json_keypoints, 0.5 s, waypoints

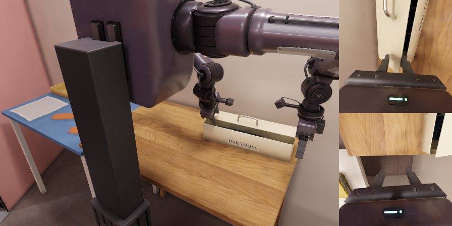R 332 -412 163, 0 0 -100, 99 12 0, 60. L 427 -46 132, 59 7 -81, -80 -10 -59, 34. Base. Camera -411 -483 659, 68 56 -48, 62 -79 -5
{"right": {"points": [331.5, -411.5, 283.3, 292.3, -416.5, 163.1, 371.5, -406.7, 163.4]}, "left": {"points": [356.7, -55.1, 229.0, 405.3, -49.0, 116.1, 448.7, -43.7, 148.1]}, "base": [0.0, 0.0, 0.000]}

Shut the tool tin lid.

{"right": {"points": [331.5, -411.3, 283.2, 292.3, -416.3, 163.1, 371.6, -406.6, 163.3]}, "left": {"points": [336.7, -57.5, 212.8, 384.8, -51.7, 99.8, 428.2, -46.4, 131.4]}, "base": [0.0, -0.1, 0.000]}
